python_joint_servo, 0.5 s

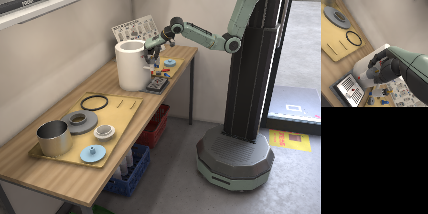R joints 48 9 110 -22 -79 8, 390 -465 1012, -17 -21 -96, 43 -89 12, 5, tips -1 39 149, 40 72 150, 8 54 84, -13 50 75. Torso joints 772. Base. Camera 1676 371 1683, -71 -44 -55, -50 86 -4
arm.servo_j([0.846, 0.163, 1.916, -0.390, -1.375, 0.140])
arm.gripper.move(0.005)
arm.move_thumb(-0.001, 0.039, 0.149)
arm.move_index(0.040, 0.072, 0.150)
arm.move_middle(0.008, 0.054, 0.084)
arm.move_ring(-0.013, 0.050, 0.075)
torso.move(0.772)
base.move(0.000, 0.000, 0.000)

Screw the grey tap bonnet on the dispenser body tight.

arm.gripper.move(0.000)
arm.move_thumb(0.013, 0.041, 0.148)
arm.move_index(0.029, 0.071, 0.147)
arm.move_middle(0.008, 0.054, 0.083)
